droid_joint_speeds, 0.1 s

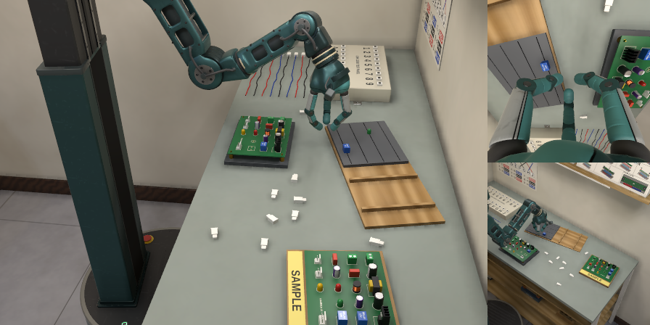R joints 10 19 104 -16 -87 -158, 513 -109 92, -1 0 -100, -81 59 1, 22, tips 0 -20 153, 17 10 153, -17 10 153. Torso joints 686. Base. Camera 357 -1232 715, -4 84 -55, 100 2 -4

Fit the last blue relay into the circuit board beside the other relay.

[0.04, 0.24, -0.57, 0.29, 0.42, -0.37, 0.85, 0.000, 0.000, 0.000, 0.000, 0.000, 0.000, 0.000, 0.000, 0.000, 0.000, 0.000, 0.000, 0.00]
